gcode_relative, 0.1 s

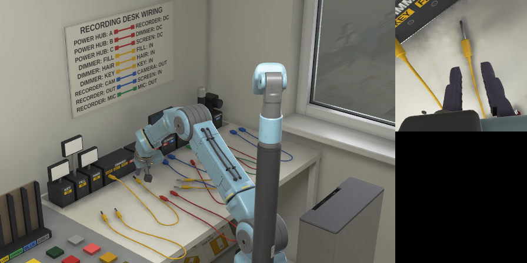R 743 -225 63, 43 -16 -89, -36 -93 0, 24. Base. Camera -699 1230 1155, 57 -71 -41, -78 -63 1

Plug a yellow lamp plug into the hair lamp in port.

G91 G1 X2.7 Y-1.1 Z-5.0 A0.0 B0.0 C0.2 S24.4
